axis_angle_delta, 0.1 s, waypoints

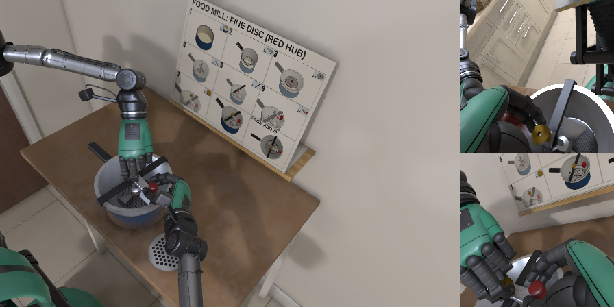R 427 -70 151, -14 90 -42, 99 16 0, 16, tips 16 30 124, 24 61 125, 7 61 125, -10 41 65, -21 39 59. L 426 3 150, 0 0 -100, 66 75 0, 19, tips 15 -31 124, 23 -66 125, 5 -65 125, -10 -43 56, -22 -42 51. Base. Camera 152 -478 804, 55 39 -74, 65 -75 10

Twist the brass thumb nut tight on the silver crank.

right position: 0.0 0.0 0.0; rotation: -0.68 0.56 -0.48 0.5; gripper: 1.5; thumb: -0.1 0.2 0.0; index: 0.0 0.2 0.0; middle: 0.0 -0.1 -0.1; ring: 0.0 0.0 -0.1; little: 0.1 0.0 -0.1
left position: 0.0 0.0 0.0; rotation: 0.00 0.00 -1.00 30.0; gripper: 0.5; thumb: -0.1 -1.9 -0.6; index: -0.1 1.0 -0.3; middle: 0.0 1.1 -0.4; ring: 0.0 0.0 0.0; little: 0.0 0.0 0.0
base: 0.0 0.1 0.0
